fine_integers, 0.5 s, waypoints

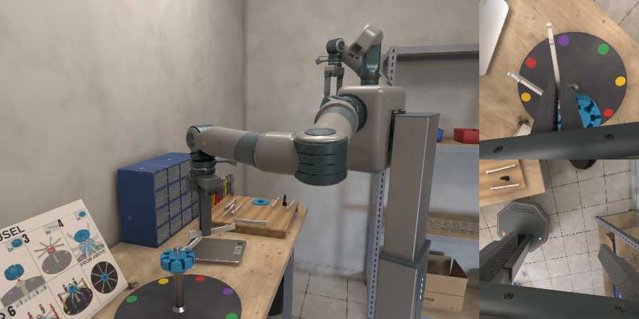R 337 -352 548, 0 0 -100, 0 -100 0, 128. L 270 626 203, 0 -1 -100, -92 39 -1, 5. Base. Camera -336 1221 571, 62 -76 -19, -78 -63 0
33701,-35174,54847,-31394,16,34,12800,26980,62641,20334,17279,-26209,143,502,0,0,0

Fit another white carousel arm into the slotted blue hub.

33759,-35163,54838,-31399,15,36,12800,25542,65310,18505,17734,-25903,7,2,-6,9,2
